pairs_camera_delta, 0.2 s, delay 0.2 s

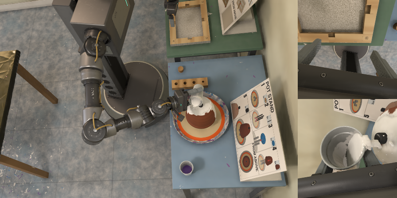R 238 -21 1408, 94 -30 18, 8 67 74, 53. L 142 -459 1657, 16 40 90, -21 91 -36, 110. Camera 1549, -16 -40 -90

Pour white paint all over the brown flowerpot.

R: position x=+35 y=+6 z=-10 rotation rx=+1.8 ry=+0.2 rz=+0.0 grip=-5 | L: position x=+0 y=+0 z=+0
